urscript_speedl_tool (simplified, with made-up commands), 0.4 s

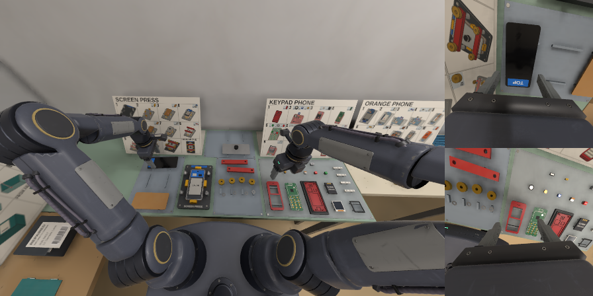R 240 522 285, 0 100 0, 95 0 31, 79. L -337 618 420, 0 100 0, 4 0 -100, 82. Base. Camera 664, 0 79 62, 100 0 0

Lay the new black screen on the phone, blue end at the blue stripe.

right: speedl(in_tool([0.000, 0.000, 0.000, 0.00, 0.00, 0.00]), a=5)
right: rq_move(72)
left: speedl(in_tool([0.001, 0.000, 0.058, 0.00, -0.02, 0.02]), a=5)
left: rq_move(66)
set_base([0.000, 0.000, 0.000])
